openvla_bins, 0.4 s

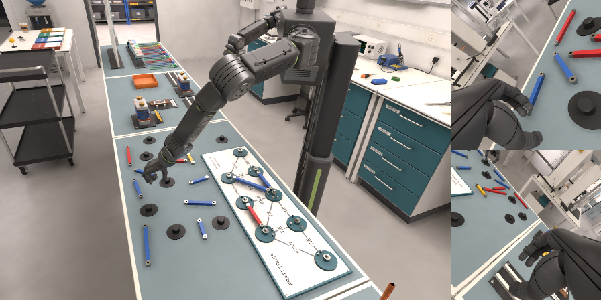R -20 -370 1487, -3 83 55, -83 29 -48, 31, tips 13 17 105, 20 61 106, 5 61 105, -9 34 55, -18 33 50. L -248 113 1028, -3 84 55, 99 10 -11, 30, tips 13 -18 104, 20 -61 106, 5 -61 105, -8 -34 56, -18 -33 50. Base. Camera 737, 3 -83 -55

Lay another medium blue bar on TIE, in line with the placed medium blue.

128 128 128 128 128 128 97 128 128 128 128 128 128 128 128 128 128 128 128 128 128 128 94 120 138 130 79 96 97 128 128 128 128 128 128 128 128 128 128 128 128 128 128 128 128 128 128
